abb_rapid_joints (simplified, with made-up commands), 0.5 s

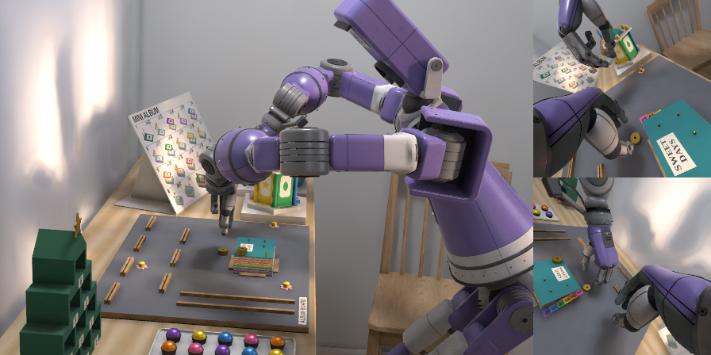R joints 133 54 -101 127 66 -61 56, 481 -103 173, 0 1 -100, 90 43 0, 13, tips 15 33 124, 23 61 125, 6 61 125, -10 41 66. L joints 126 32 -110 89 123 -44 -47, 525 20 90, 0 0 -100, -5 100 0, 32, tips 15 -23 124, 24 -71 125, 6 -70 125, -10 -40 66. Torso joints 384. Base. Camera 365 1854 763, 4 -96 -28, -100 -5 6
T_ROB_R: MoveAbsJ [133.4,53.7,-101.2,127.1,66.3,-61.2,56.2], v10, fine, tool0;
T_ROB_R: g_MoveTo 13.5;
T_ROB_R: Set_thumb [15.2,32.7,123.8];
T_ROB_R: Set_index [23.4,61.1,125.3];
T_ROB_R: Set_middle [6.3,61.2,125.5];
T_ROB_R: Set_ring [-9.8,40.5,66.1];
T_ROB_L: MoveAbsJ [126.2,32.1,-110.5,89.1,123.2,-43.8,-47.0], v10, fine, tool0;
T_ROB_L: g_MoveTo 32.5;
T_ROB_L: Set_thumb [15.0,-22.9,124.1];
T_ROB_L: Set_index [23.6,-70.5,125.4];
T_ROB_L: Set_middle [5.9,-70.2,124.8];
T_ROB_L: Set_ring [-9.9,-40.4,65.6];
Set_torso [383.9];
Set_base [0.0,0.0,0.0];

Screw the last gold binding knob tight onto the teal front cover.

T_ROB_R: MoveAbsJ [133.4,53.8,-101.2,127.1,66.2,-61.2,56.2], v10, fine, tool0;
T_ROB_R: g_MoveTo 14.1;
T_ROB_R: Set_thumb [15.2,32.5,123.9];
T_ROB_R: Set_middle [6.3,61.1,125.5];
T_ROB_R: Set_ring [-9.8,40.8,65.7];
T_ROB_L: MoveAbsJ [124.9,30.7,-115.3,90.6,116.2,-33.9,-34.8], v80, fine, tool0;
T_ROB_L: Set_thumb [14.8,-23.1,124.1];
T_ROB_L: Set_index [23.6,-70.6,125.3];
T_ROB_L: Set_middle [5.9,-70.1,124.8];
T_ROB_L: Set_ring [-9.9,-40.8,65.2];
Set_base [-0.1,0.0,0.0];
